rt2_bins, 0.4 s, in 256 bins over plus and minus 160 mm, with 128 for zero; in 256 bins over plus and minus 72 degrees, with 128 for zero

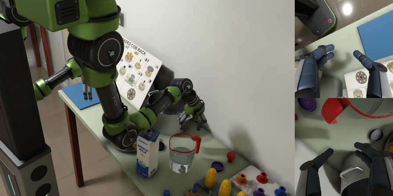R 553 -274 979, -2 0 -100, -73 69 2, 52, tips 0 -35 146, 12 34 146, -12 34 147. L 363 241 1004, 0 0 -100, 64 77 0, 48, tips 0 33 145, 12 -32 146, -12 -32 147. Base. Camera -398 -859 1902, 61 55 -57, 69 -72 3

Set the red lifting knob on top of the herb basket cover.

0 162 66 114 128 127 130 149 128 128 128 128 128 128 128 128 128 128 128 128 128 128 128 158 128 128 128 128 128 128 128 128 128 128 128 128
